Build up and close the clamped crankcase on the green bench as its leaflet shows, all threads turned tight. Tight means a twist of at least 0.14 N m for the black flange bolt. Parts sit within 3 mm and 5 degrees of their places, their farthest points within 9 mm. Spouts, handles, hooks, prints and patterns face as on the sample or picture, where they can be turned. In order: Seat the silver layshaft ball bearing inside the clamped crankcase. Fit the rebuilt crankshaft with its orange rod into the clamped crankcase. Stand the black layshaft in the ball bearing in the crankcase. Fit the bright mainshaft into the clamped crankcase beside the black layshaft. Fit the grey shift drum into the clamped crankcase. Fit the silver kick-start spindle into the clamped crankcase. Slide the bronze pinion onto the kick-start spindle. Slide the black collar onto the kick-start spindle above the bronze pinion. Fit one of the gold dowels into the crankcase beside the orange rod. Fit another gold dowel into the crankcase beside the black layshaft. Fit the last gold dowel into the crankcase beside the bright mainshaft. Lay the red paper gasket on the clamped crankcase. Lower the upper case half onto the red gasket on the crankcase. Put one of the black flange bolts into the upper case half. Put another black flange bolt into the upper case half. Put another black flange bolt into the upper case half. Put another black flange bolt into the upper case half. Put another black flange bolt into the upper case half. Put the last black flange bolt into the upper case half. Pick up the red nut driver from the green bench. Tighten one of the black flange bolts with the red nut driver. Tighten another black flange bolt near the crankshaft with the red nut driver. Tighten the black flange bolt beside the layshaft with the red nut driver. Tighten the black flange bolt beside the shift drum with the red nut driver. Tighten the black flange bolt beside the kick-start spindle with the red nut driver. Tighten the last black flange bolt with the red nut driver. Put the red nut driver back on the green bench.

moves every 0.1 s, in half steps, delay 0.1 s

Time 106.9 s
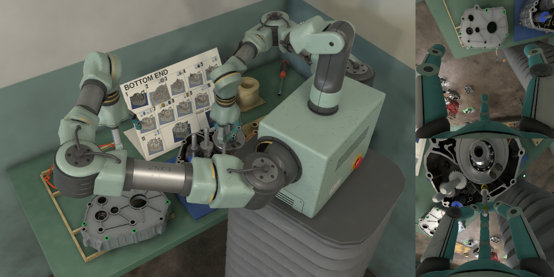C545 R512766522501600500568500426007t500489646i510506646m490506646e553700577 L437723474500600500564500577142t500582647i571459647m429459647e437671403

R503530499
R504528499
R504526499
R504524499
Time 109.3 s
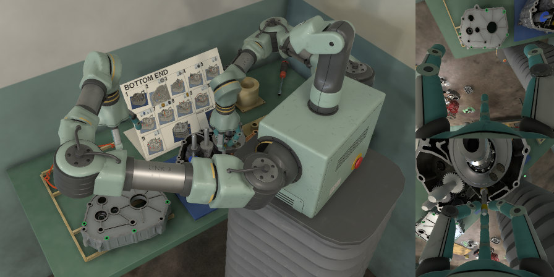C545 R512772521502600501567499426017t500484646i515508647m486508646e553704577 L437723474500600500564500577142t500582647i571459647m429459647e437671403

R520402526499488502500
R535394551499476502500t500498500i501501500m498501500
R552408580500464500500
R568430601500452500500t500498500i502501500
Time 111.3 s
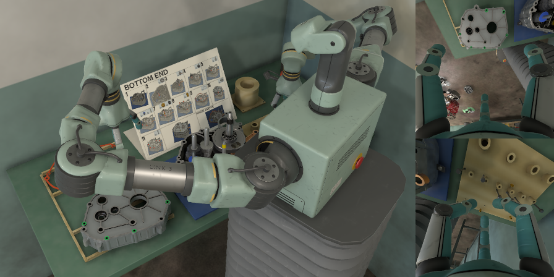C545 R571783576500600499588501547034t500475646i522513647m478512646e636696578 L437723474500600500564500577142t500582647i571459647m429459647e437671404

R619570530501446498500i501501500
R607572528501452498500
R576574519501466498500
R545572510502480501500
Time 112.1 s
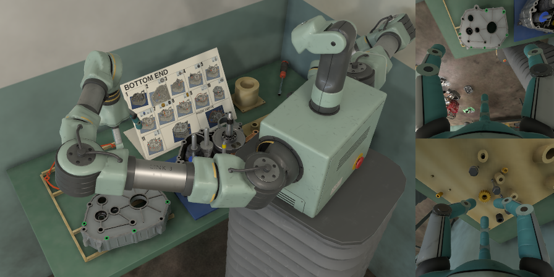C545 R596807583500600500564500576038t500473646i523514647m477513646e646699572 L437723474500600500564500577142t500582647i571459647m429459647e437671404

R501530496
R501516498
hold
hold
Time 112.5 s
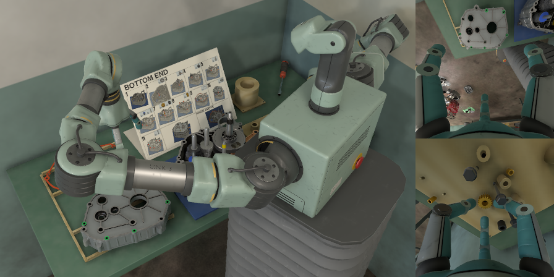C545 R596813582500600500564500577038t500473646i523514647m477513646e642701575 L437723474500600500564500577142t500582647i571459647m429459647e437671404

hold
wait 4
R498498495
hold
hold
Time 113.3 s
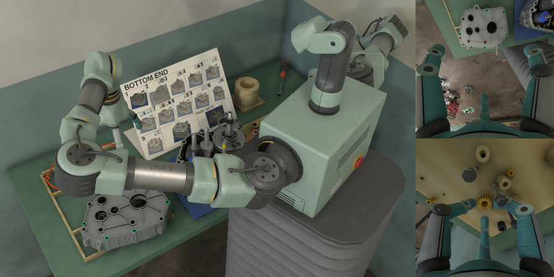C545 R596814583500600500564500577038t500473646i523514647m477513646e642701575 L437723474500600500564500577142t500582647i571459647m429459647e437671404

R499496497
hold
hold
R501506498
R501516498
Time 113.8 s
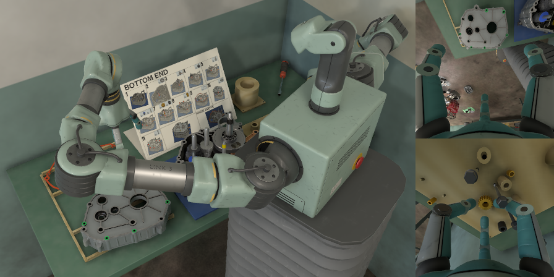C545 R595813582500600500564500577038t500473646i523514647m477513646e642701575 L437723474500600500564500577142t500582647i571459647m429459647e437671404

R501522498
R501522498t500503500i496498500m503498500
R501516498t500504500i496497500m504498500
R501510498t500504500i496497500
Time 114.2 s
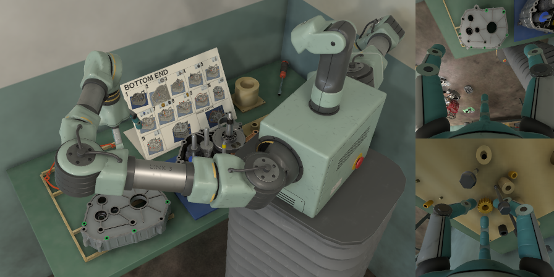C545 R595817583500600500564500577033t500476646i521512647m479512646e639703576 L437723474500600500564500577142t500582647i571459647m429459647e437671404

Rt500504500i495497500m504498500
Rt500504500i495497500m504498500
Rt500504500i499500499m501499500
Rt500502499i495497497m504498498
Rt500506497i490494495m509495496
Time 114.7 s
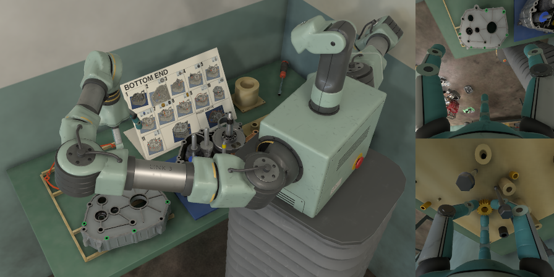C545 R595818583500600500564500577027t500479647i518511647m481511647e639704576 L437723474500600500564500577142t500582647i571459647m429459647e437671404

Rt500509496i485491493m514492493
R501496498t500510496
R501484498
R501470498
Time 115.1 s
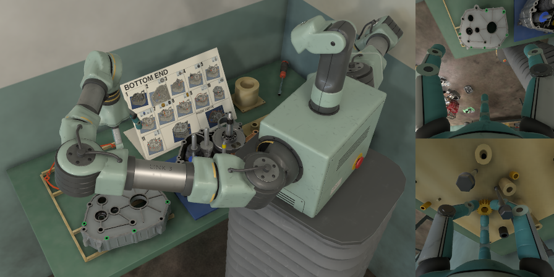C545 R595818582500600500564500577025t500480646i517510646m482510646e639704576 L437723474500600500564500577142t500582647i571459647m429459647e437671404

R499446497
R501426498
R499410497
R493402495
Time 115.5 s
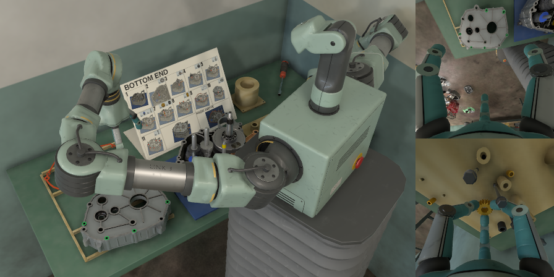C545 R595812583500600500564500577025t500480646i517510646m482510646e643701574 L437723474500600500564500577142t500582647i571459647m429459647e437671404

R468400488500498500500
R437400479500494500500
R406406472500490500500
R388414468500488500500
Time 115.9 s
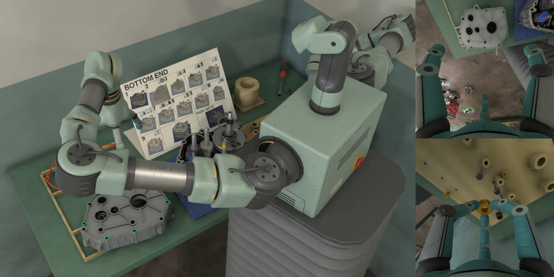C545 R592797581500600500563500577025t500480646i517510646m482510646e648697571 L437723474500600500564500577142t500582647i571459647m429459647e437671404

R377422464500488500500
R371428462500486500500
R371430457500486500500
R374428454500486500500
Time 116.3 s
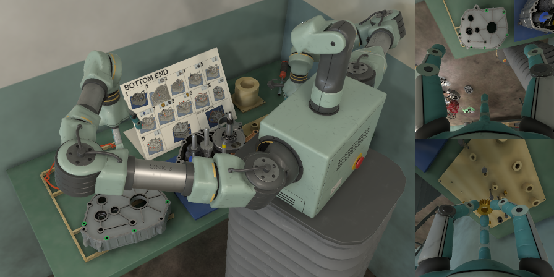C545 R573785577500600500558500581025t500480646i517510646m482510646e638697577 L437723474500600500564500577142t500582647i571459647m429459647e437671404

R379424447500486500500e372478547
R384418443500486500500
R394412436500486500500
R404406429500486500500
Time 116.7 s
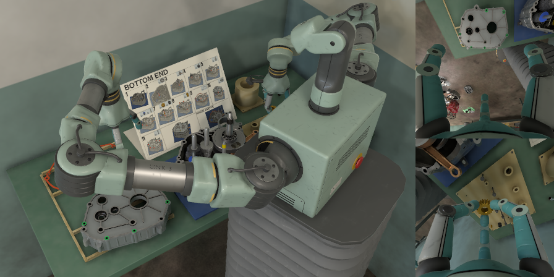C545 R554774569500600500552500586025t500480646i517510646m482510646e620695585 L437723474500600500564500577142t500582647i571459647m429459647e437671404

R416402421500486500500
R428400412500484500500
R431408403500484500500
R430422394500484500500
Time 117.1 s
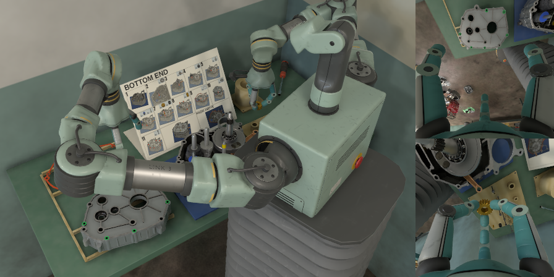C545 R538757556500600500544500590025t500480646i517510646m482510646e598687588 L437723474500600500564500577142t500582647i571459647m429459647e437671404

R421450388500484500500
R415476384500486500500
R412506385500486500500
R413530388500486500500
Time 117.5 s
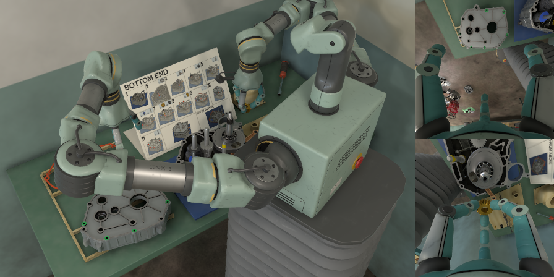C545 R527750541500600500537500593025t500480646i517510646m482510646e580683586 L437723474500600500564500577142t500582647i571459647m429459647e437671404

R424554400499488502500
R437568415499490502500
R459570443
R478560467
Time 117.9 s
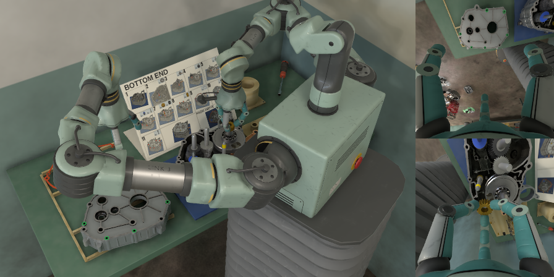C545 R514757525500600501531499595025t500480646i517510646m482510646e557688580 L437723474500600500564500577142t500582647i571459647m429459647e437671403

R492546487
R501536496
R503530499i487493494
R504530501
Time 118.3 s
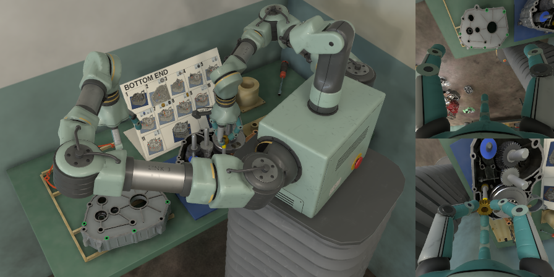C545 R511766521500600500529500596025t500480646i517510646m482510646e551695577 L437723474500600500564500577142t500582647i571459647m429459647e437671403

R502538501
R502548501
R503558499
R503562499
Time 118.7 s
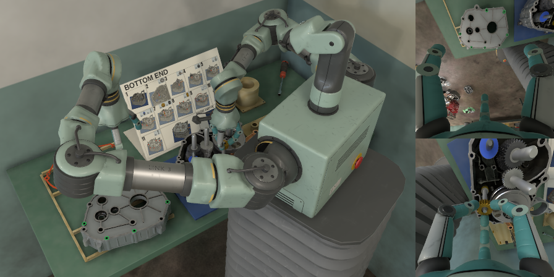C545 R511772521500600500529500596025t500480646i517510646m482510646e551700577 L437723474500600500564500577142t500582647i571459647m429459647e437671403

R504566499t500508496i489495495m511494495
R504566499
R503562499
R503556499t500506497i491495496m509495496
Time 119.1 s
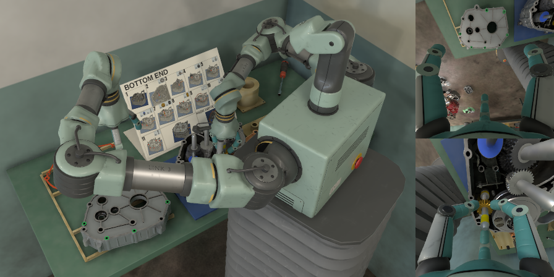C545 R511783521500600500530500596025t500480646i517510646m482510646e551707576 L437723474500600500564500577142t500582647i571459647m429459647e437671403

R503544499
R503532499
R503520499
hold
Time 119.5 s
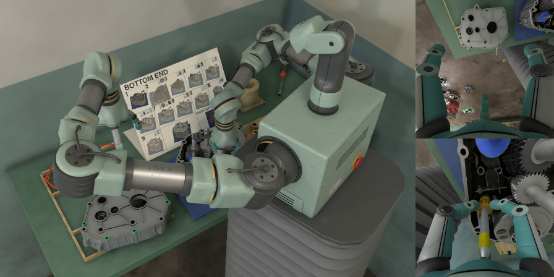C545 R511790521500600500529500596025t500480646i518510647m482510646e552711575 L437723474500600500564500577142t500582647i571459647m429459647e437671403

hold
hold
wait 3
R504498501
hold
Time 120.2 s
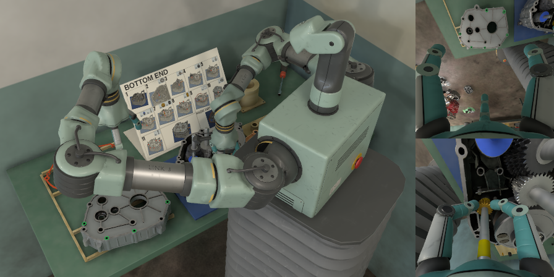C545 R511791521500600500529500596025t500480646i518510647m482510646e552712575 L437723474500600500564500577142t500582647i571459647m429459647e437671403

hold
hold
hold
R503496499t500503499i495498498m504497498
R503494499t500501500i499500500m501500500
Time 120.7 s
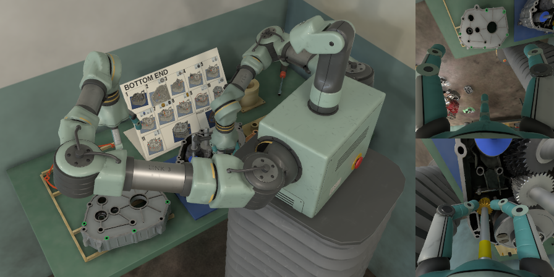C545 R511791521500600500529500596025t500479646i518510647m482510646e552712575 L437723474500600500564500577142t500582647i571459647m429459647e437671403

Rt500498500i501501500m499501500
R503494499t500497500i502501500m498501500
Rm498501500
Rt500499500
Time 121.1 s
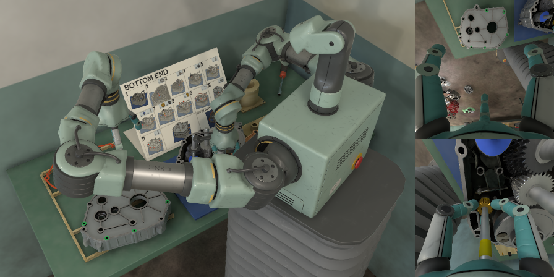C545 R511791521500600500529500596030t500477646i519511647m480511646e552712575 L437723474500600500564500577142t500582647i571459647m429459647e437671403

Ri503501500
Rt500499500i502501500m499501500
R503496499
R503484499
R503468499
R502444501
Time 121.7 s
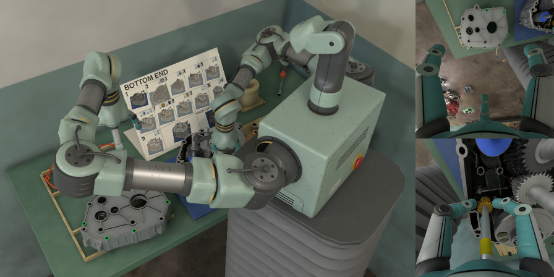C545 R511790521500600500529500596034t500475646i522512647m479512647e552712575 L437723474500600500564500577142t500582647i571459647m429459647e437671403

R504426501
R504412501t500499501
R503406499
R503402499
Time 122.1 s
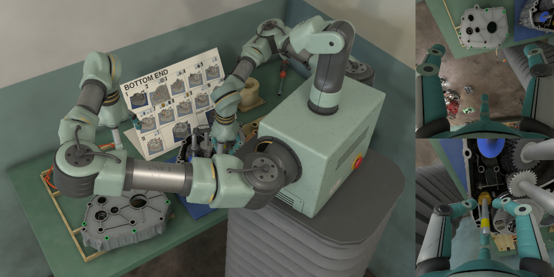C545 R511781521500600500529500596034t500475646i522512647m479513647e552705576 L437723474500600500564500577142t500582647i571459647m429459647e437671403

R502400501
R509390505
R514380514498502499500
R528376534498508499500
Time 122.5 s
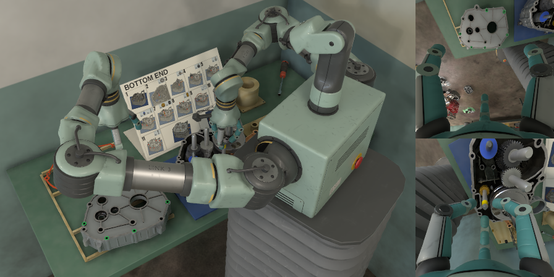C545 R512763521500600500530500596035t500474647i522512647m479513647e553691578 L437723474500600500564500577142t500582647i571459647m429459647e437671403

R543382556500512500500
R564406583500518500500
R578436601500522500500
R589466613500526500500
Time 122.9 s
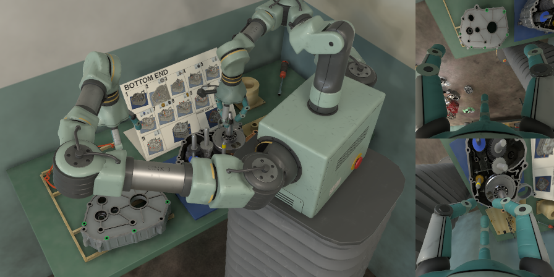C545 R518746530500600500536500593035t500474647i522512647m479513647e568680583 L437723474500600500564500577142t500582647i571459647m429459647e437671403

R594492617501528498500t500501500
R594516615501528498500
R595538609501530498500
R591564590500530500500
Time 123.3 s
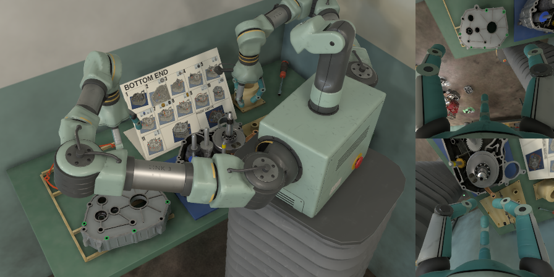C545 R530744546500600500547500588034t500475647i522512647m479513647e587680587 L437723474500600500564500577142t500582647i571459647m429459647e437671403

R587588572500532500500
R589604554500530500500
R592608544503530499500
R600604541503528499500
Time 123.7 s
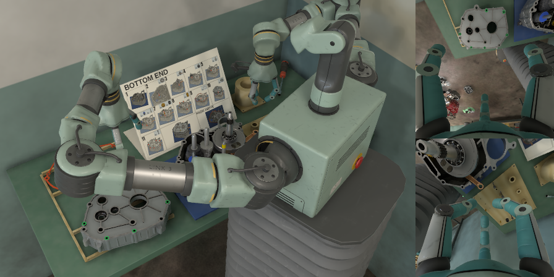C545 R545759561500600499563501578034t500475647i522512647m479513647e612691586 L437723474500600500564500577142t500582647i571459647m429459647e437671403

R608596542502528501500
R614588544500528500500
R620582546500528500500
R623578549500528500500
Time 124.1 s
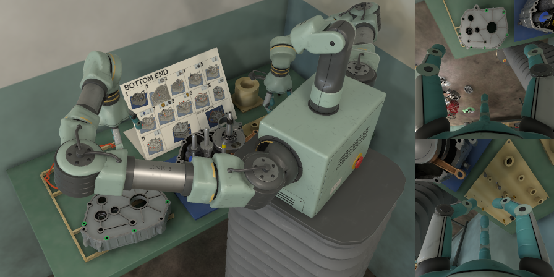C545 R559773567500600500573500568034t500475647i522512647m479513647e626696583 L437723474500600500564500577142t500582647i571459647m429459647e437671404

R625574550502528501500
R625572550502526501500
R625570550503526499500t500501500i499500500
R625568550501526498500
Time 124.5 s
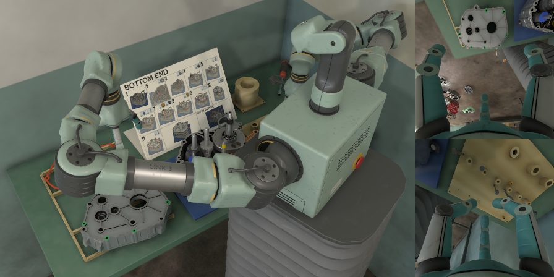C545 R578785575500600500582501557034t500475647i522512647m479513647e643697574 L437723474500600500564500577142t500582647i571459647m429459647e437671404

R625570550500528500500
R625572550500528500500
R623574549502526501500
R615574546502524501500
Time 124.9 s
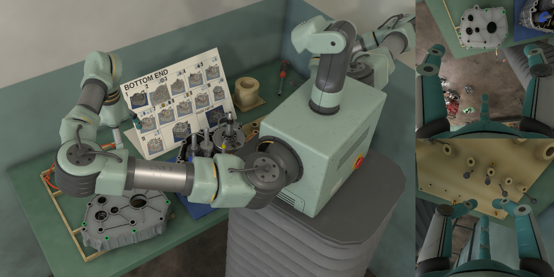C545 R597797583500600499590500544033t500476647i521512647m479513647e653696568 L437723474500600500564500577142t500582647i571459647m429459647e437671404

R602572541502522501500
R575562529501516498500
R545548516501510498500
R521530508
